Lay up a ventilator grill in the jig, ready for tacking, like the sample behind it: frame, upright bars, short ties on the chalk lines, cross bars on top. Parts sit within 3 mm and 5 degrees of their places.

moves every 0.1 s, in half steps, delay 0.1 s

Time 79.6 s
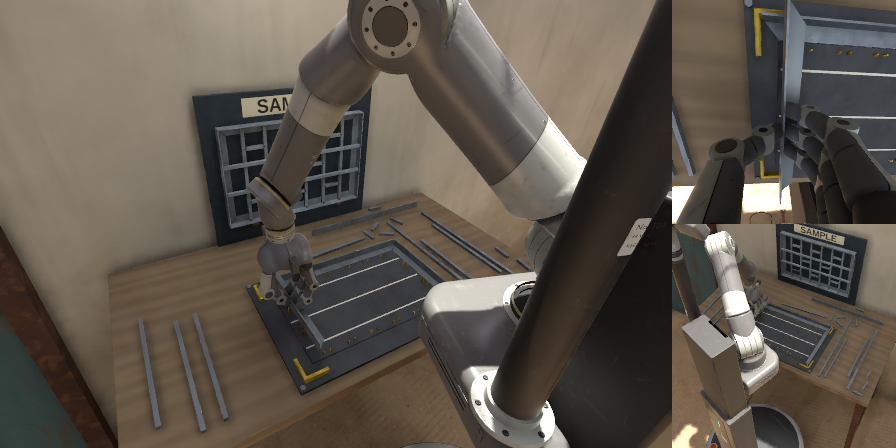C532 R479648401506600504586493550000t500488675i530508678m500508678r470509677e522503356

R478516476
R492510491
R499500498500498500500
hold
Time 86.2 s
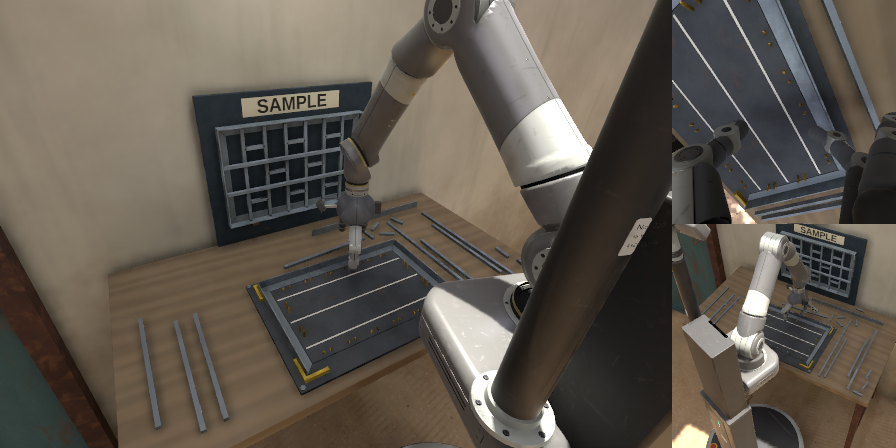C532 R525648454501599489492511599075t500441676i530624658m500540670r470623658e556504408

R571500585496450500500t500510498m500490493
R571500585496452498500t500511491m500490498
R570500583496452498500t500512487m500488500
R570500583498452497500t500512484m500495500
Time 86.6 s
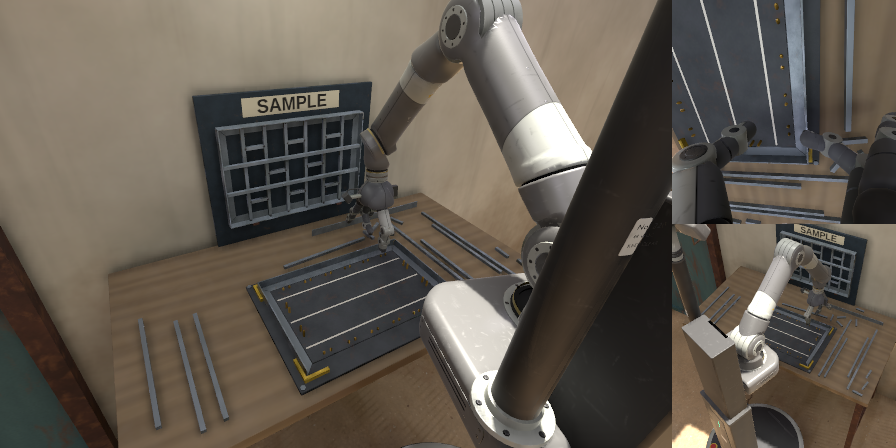C532 R541648473506599486456515588049t500454672i530624658m500527660r470623658e565511418

R571500585498452497500t500511489m500495500
R571502585498450497500t500509494m500497500
R569506582498452497500t500507498
R560516571498458497500t500506500
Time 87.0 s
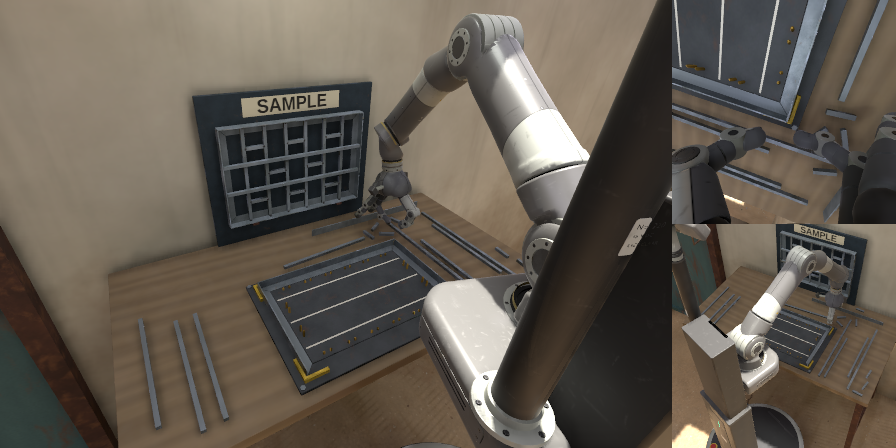C532 R557648492513598487426518565029t500468658i530624658m500520660r470623658e572521427

R548524557500466496500t500505501
R530528535501478497500t500506501
R514524517502490499500t500505500
R504514507t500505500
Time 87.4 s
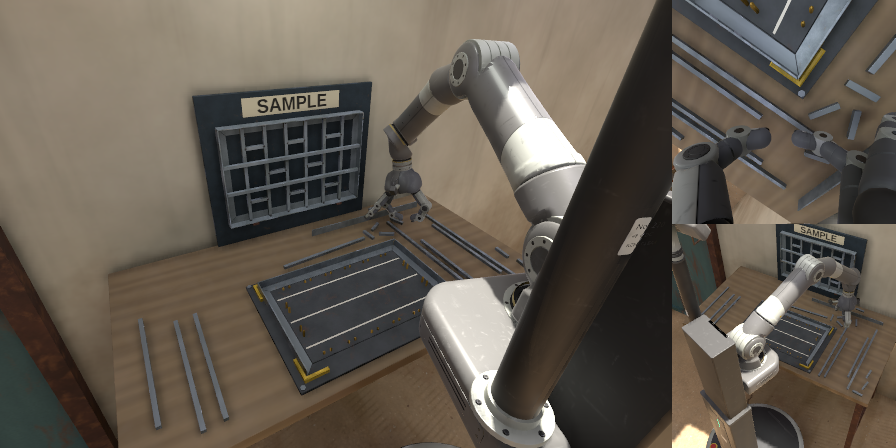C532 R566653503518598489414521547022t500474658i530624658m500519660r470623658e574529432

R501504502t500501499i500500499m500497499r500501499
Rt500503500i500501499m500500499
Ri500502498m500501500r500502498
R499502498i500503497
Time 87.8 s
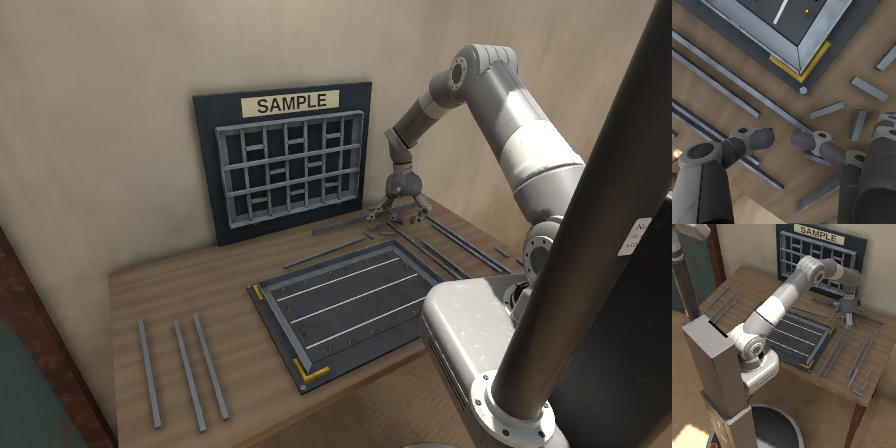C532 R567654503518598490414521547018t500477658i530621660m500518659r470623659e574529432

R497516499t500501500i500504496
R497530499
R499534498
R500528500
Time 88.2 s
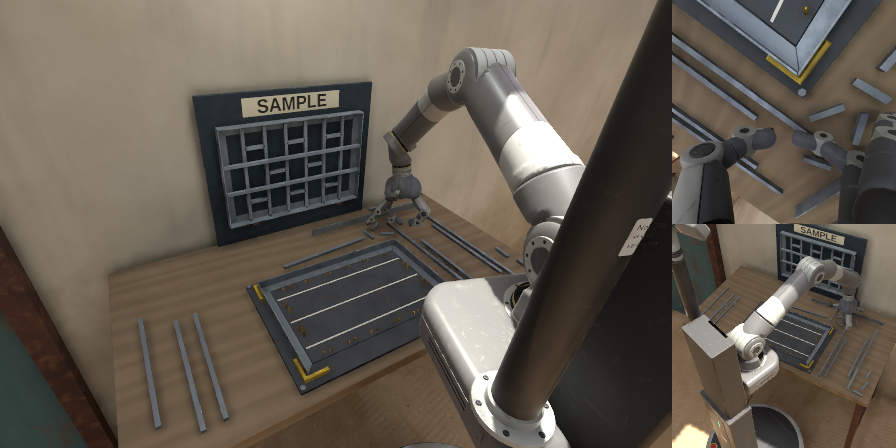C532 R566659503518598490414521547018t500478658i530621660m500520660r470623659e574532434

R503518498502498499500
R505508497
R507500496500500500500i500505496
R509498496
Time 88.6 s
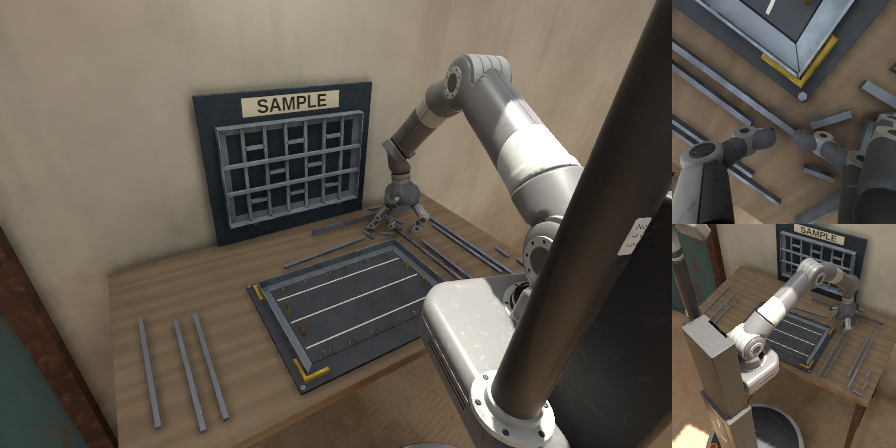C532 R567662502519598491414521546018t500478658i530622660m500520660r470623659e574533434

R515500493i500503497
R517500489
R515500490
R508498495
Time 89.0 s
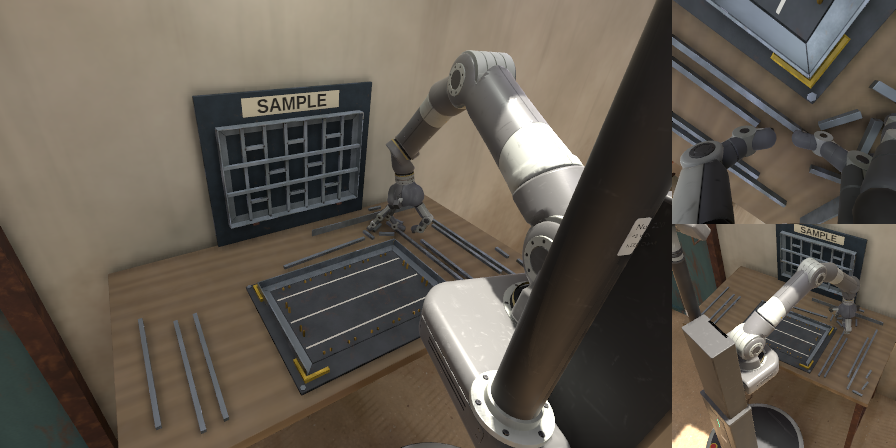C532 R570662501518598490414521546018t500478658i530625656m500520660r470623659e575531434

R502494499
R498486501
R498476501
R500470500
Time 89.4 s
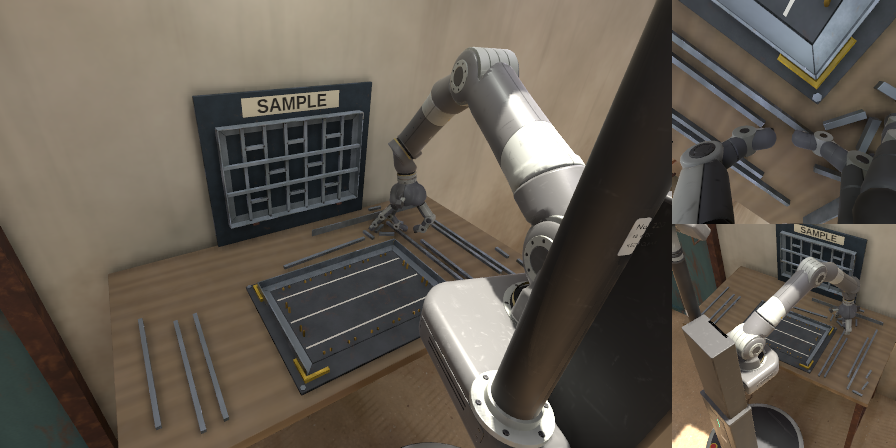C532 R571660500518598490414521546018t500478658i530625656m500520660r470623659e575529433

R500480500
hold
hold
R491488504500508500500
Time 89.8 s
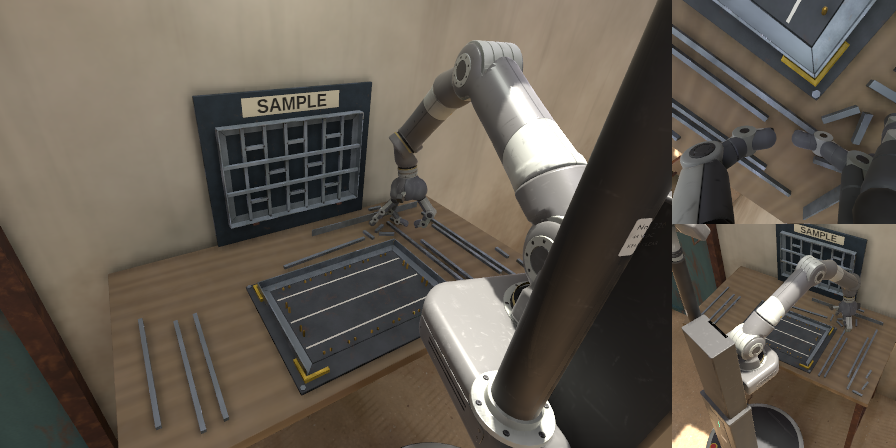C532 R571657501518598490414521546018t500478658i530625656m500520660r470623659e576527432

R477476508500518500500
R452476514500538500500
R432488520500554500500
R430500521500554500500
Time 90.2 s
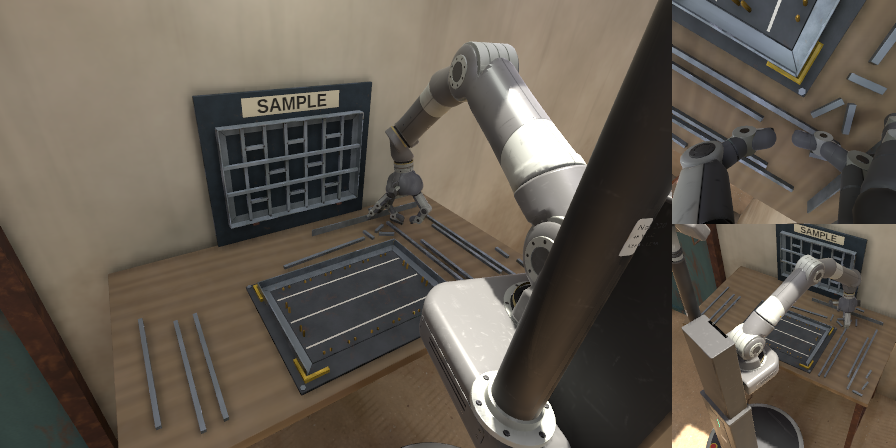C532 R563652503516598487426520564018t500478658i530625656m500520660r470623659e571531433

R441510516500546500500
R460516512498532501500
R477518508498518501500
R491514504500508500500
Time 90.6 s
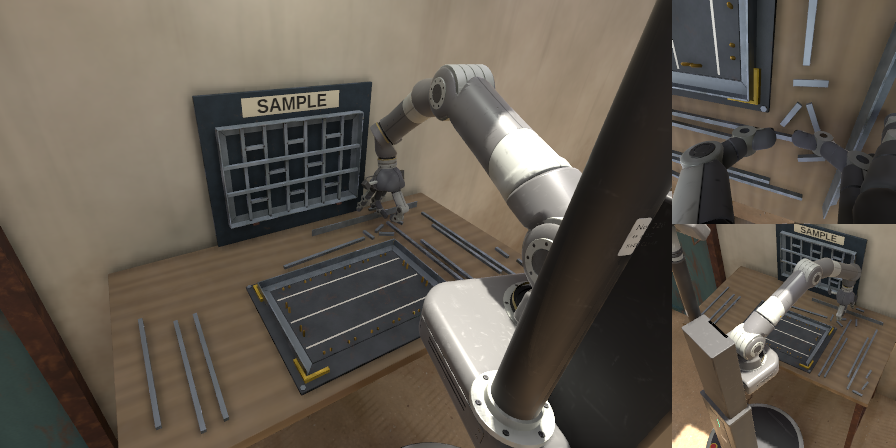C532 R551655506511598482449522583018t500478658i530625656m500520660r470623659e566541435

hold
hold
hold
R500512500501500502500
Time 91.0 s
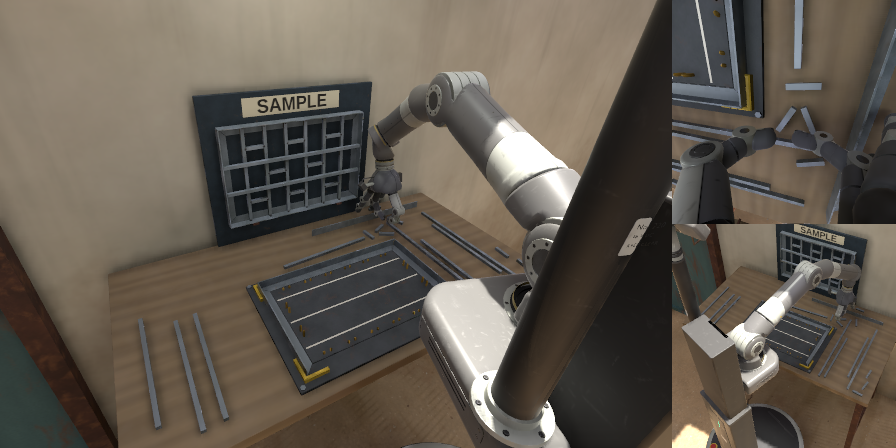C532 R551656506511598482451521584018t500478658i530625656m500520660r470623659e566541435

R501522497
R501524497
R500518500
R502512499
